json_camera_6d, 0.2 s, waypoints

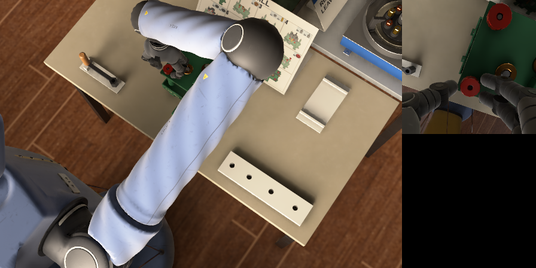R -109 -213 1657, 4 28 96, 95 29 -13, 34, tips 0 -29 176, 15 27 178, -15 27 178. Base. Camera 2509, -5 -27 -96
{"arm": {"position": [-0.109, -0.213, 1.657], "rotation": [0.319, -0.913, 0.254, 0.947, 0.295, -0.129], "gripper": 0.034, "thumb": [0.000, -0.029, 0.176], "index": [0.015, 0.027, 0.178], "middle": [-0.015, 0.027, 0.178]}, "base": [0.000, 0.000, 0.000]}

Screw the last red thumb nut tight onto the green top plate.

{"arm": {"position": [-0.109, -0.212, 1.657], "rotation": [0.263, -0.929, 0.261, 0.964, 0.241, -0.113], "gripper": 0.034, "thumb": [0.000, -0.028, 0.176], "index": [0.015, 0.027, 0.178], "middle": [-0.015, 0.027, 0.177]}, "base": [0.000, 0.000, 0.000]}
